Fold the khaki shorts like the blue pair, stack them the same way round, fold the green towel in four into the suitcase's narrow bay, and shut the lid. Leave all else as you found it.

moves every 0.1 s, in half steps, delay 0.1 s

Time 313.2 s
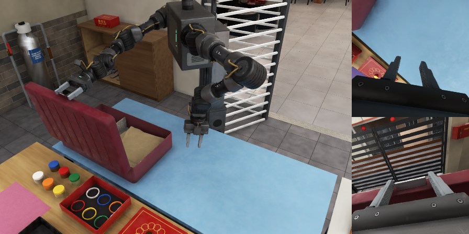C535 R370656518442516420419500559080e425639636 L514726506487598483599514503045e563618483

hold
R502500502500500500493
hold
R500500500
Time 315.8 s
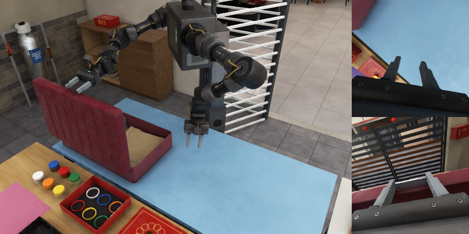C535 R379655531443515420419500558070e414642654 L515726505487598483599514503045e564618483

R517500526e487494522
R512500519e492500517
R507500514
R504498509
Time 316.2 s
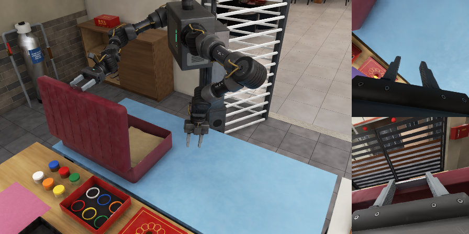C535 R382655535443515419419500558070e412642657 L515726506487598483599514503045e564618483

R501498504502500498500
hold
hold
hold
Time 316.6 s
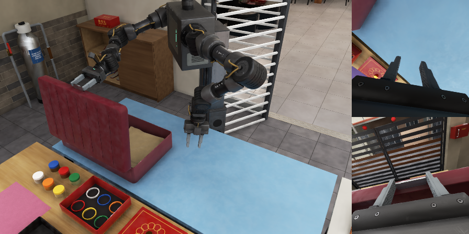C535 R382655536443516420419500558070e412642658 L515726506487598483599514503045e564618483

R507500514
R517500526
R526504539
R534506548
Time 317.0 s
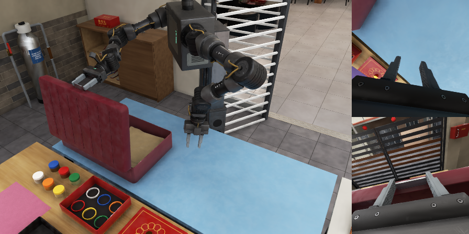C535 R384656538443516420419500558070e411643662 L514726505487598484599514503045e564618483

R536508551e485502540
R536510549
R534512548
R534514548502502498500
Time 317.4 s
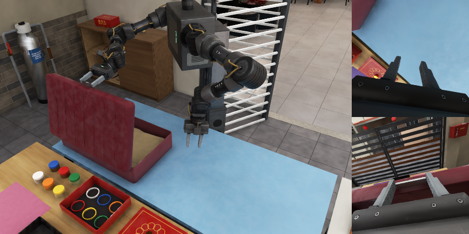C535 R391658548443516419418500558070e408644670 L514726506487598483599514503045e564618484

R536516549
R535518547
R535520547e494500525
R535522545e495498521
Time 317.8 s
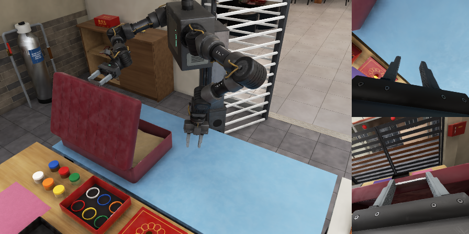C535 R399662559443517420419501558070e407646676 L514726506487598483599514503045e564618483

R535524545e496500518
R536526543e499506514
R536528543e501508506
R536530541
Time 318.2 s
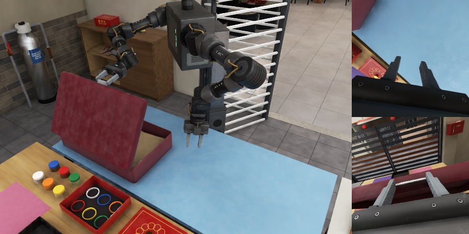C535 R404667567442517420419501559070e406647680 L514726506487598483599514503045e564618483

R535532538
R533534538
R532534534504498501500
R527530528
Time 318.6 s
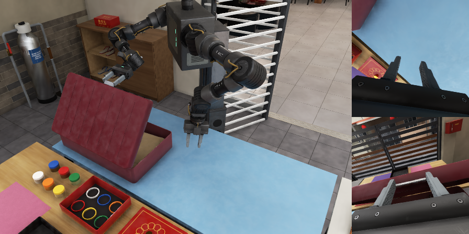C535 R411674577442517420419501559070e409654681 L514726506487598483599514503045e564618483

R522524519
R516518512
R511510505
hold
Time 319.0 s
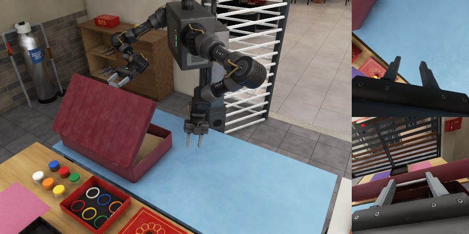C535 R413678580442518420419501559070e411659682 L514725506487598483599514503045e564618483

hold
hold
R508508502e507516506
R514518509e517540518
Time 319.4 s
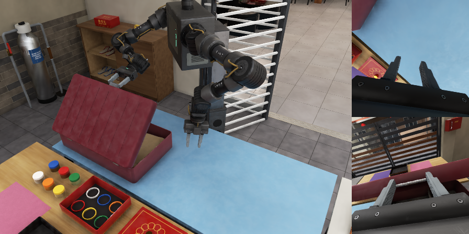C535 R414679581442518420419501559070e411660683 L514726506487598483599514503045e564618483

R520530519503498503500e528560531
R522538523e535566536
R523544526506498501500e539566539
R521544525e535556534
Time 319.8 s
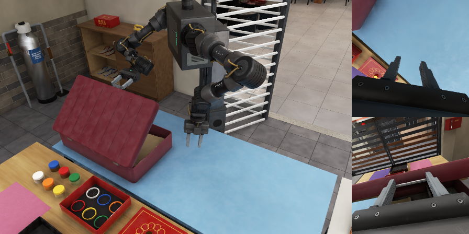C535 R418686587443519420419501558070e417673690 L515725506487598483599514503045e564618483

R522546523e537554535
R520546523e541552536
R520548521
R518550520
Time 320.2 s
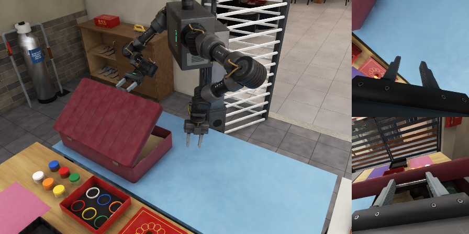C535 R422694592444519420418501558070e425683698 L515725506487598483599514503045e564618483

R517550518
R517552518
R515552516
R513552515
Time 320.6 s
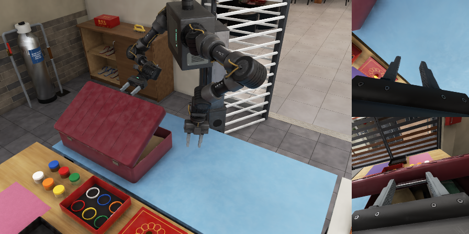C535 R425704597444519420418500557070e430688704 L515725506487598483599514503045e564618483

R513554513e536530522
R512554513504502501500e536528522
R510556510
R508556510
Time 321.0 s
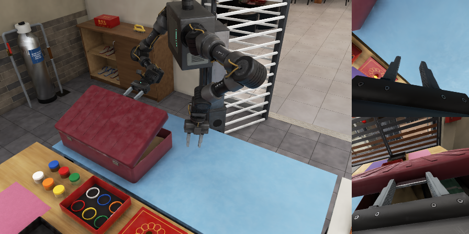C535 R428714601444520420418500557070e435692709 L515725506487598483599514503045e563618483

R508556510
R507556508
R505556505e519516496
R503554505e516514493
